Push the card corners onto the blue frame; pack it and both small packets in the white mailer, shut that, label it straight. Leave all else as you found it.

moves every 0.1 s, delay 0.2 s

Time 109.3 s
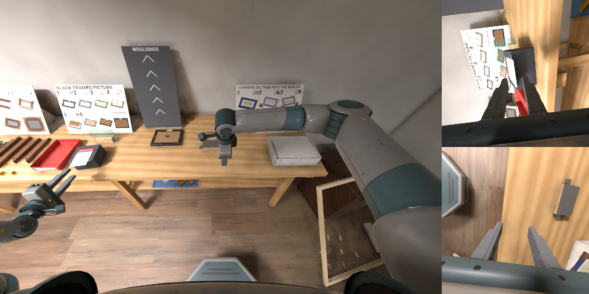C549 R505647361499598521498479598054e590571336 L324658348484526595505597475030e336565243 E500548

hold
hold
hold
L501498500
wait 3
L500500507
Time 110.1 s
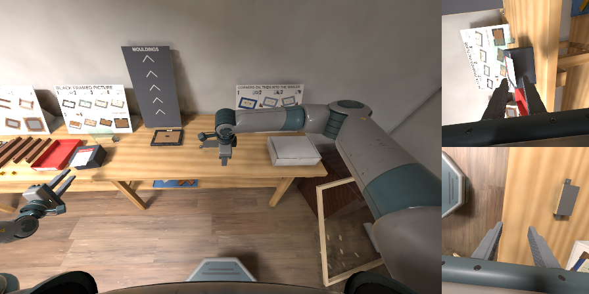C549 R505647361499598521498479598054e590571336 L324659349484526595505597475030e336566243 E500548

L499501515
L498502523
L497501525
L498500524
L498499521
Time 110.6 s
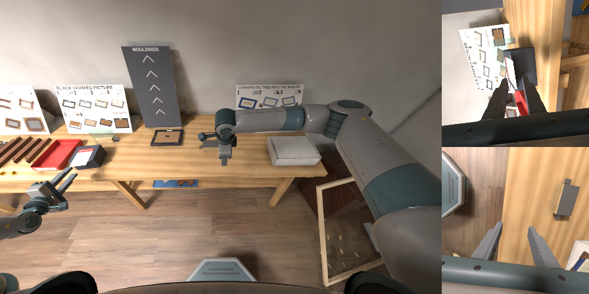C549 R505647361499598521498479598054e590571336 L323659353484526595505597475030e336568246 E500548

L498498519
L498497517
L499497511
L500498505
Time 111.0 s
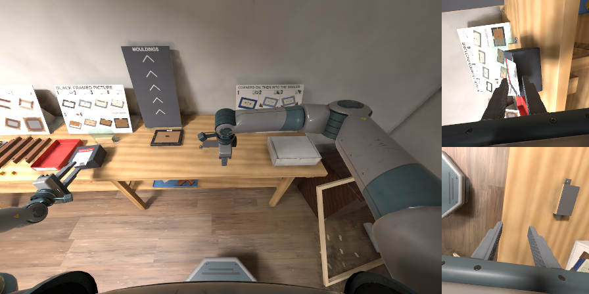C549 R505647361499598521498479598054e590571336 L322660361484526595505597475030e337571250 E500548

hold
L501498499500501500470
L501498499
hold
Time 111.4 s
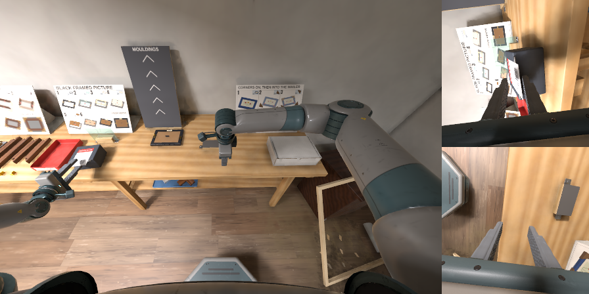C549 R505647361499598521498479598054e590571336 L322660364484526595505597475030e337572251 E500548

hold
hold
hold
R508499504499500500493 L502488496
R516499511498500500475 L503476493
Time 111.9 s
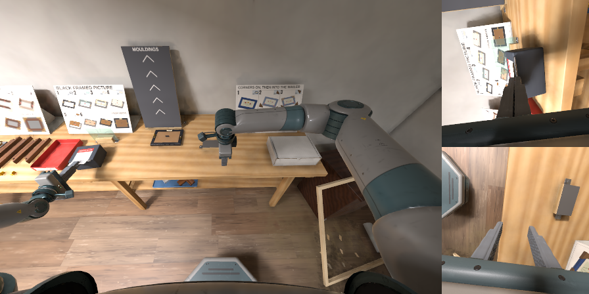C549 R505647361499598521498479598054e590571336 L321659364485526595504597475000e337572251 E500548

R528500521496500500500 L507460485
R537500527495500500481 L515448480
R546500534494501500500 L532447484500501500500
R550500538493501500491 L551455493500502500500
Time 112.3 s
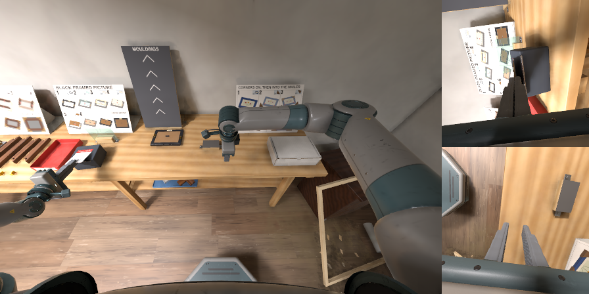C549 R510647364500598518498482598029e593571335 L322653362484526595505597474000e337567246 E500548

R553501541492501500500 L566471502500503500500
R553501542492500500500 L574485507501503500500
R550500540493500500500 L578494509501503500500
R545500535494500500500 L579497508501503500500
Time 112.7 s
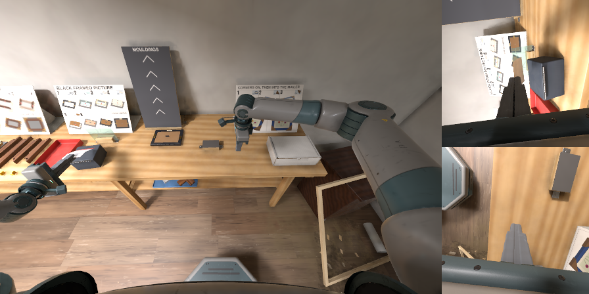C549 R525647377500600510499490600000e601570333 L336638359485526595504596474000e334558238 E500548

R536500527496501500500e498496502 L579498507500503500500
R526499519497501500500 L579498507
R515498510 L580497508500502500500e508526540
R508499504 L580498508500503500500e512529545
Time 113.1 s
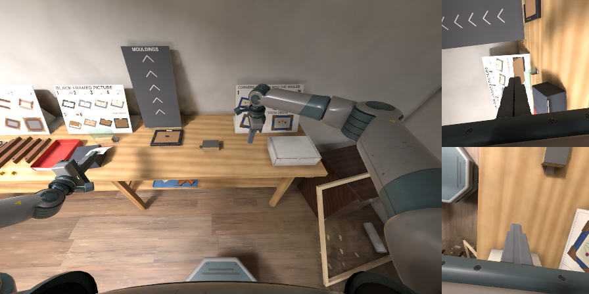C549 R541648390500600501499499600000e604569331 L363637362488526596503597474000e335563243 E500548

L579498508e515531549
L579499507500503500500e519533551
L579498507e525536555
L579498507500502500500e530537557
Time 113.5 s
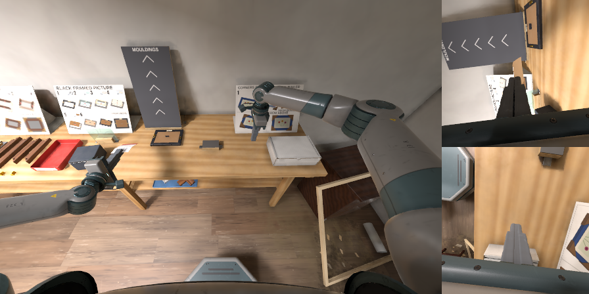C549 R545648393500600500500500600000e603568331 L390637365491526596503597474000e339572258 E500548

L579498508501502500500e536539558
L579498508501502500500e541539558
L579498508500502500500e547538557
L579498507500502500500e552537555
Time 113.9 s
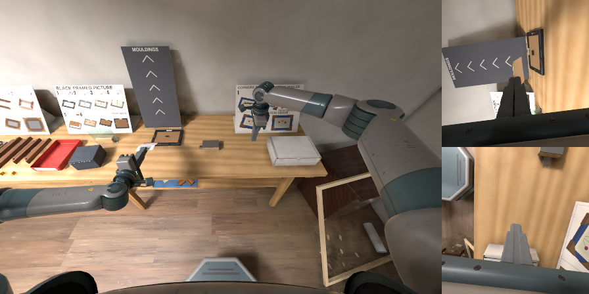C549 R545648393500600500500500600000e603568331 L416636368493526596502597474000e348585276 E500548

L579498507500502500500e557535553
L579498507500503500500e562531550
L579498508e565529546
L579498508500502500500e568526542
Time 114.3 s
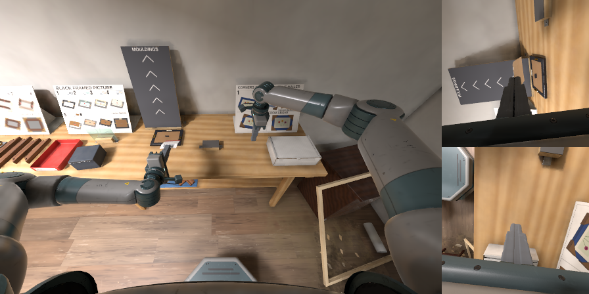C549 R544648392500600500500500600000e603568331 L443636371495526596502597474000e365598295 E500548

L576498507500502500500e567523536
L570498506500502500500e563519530
L556498504e551513522
L541499503500502500500e537508515
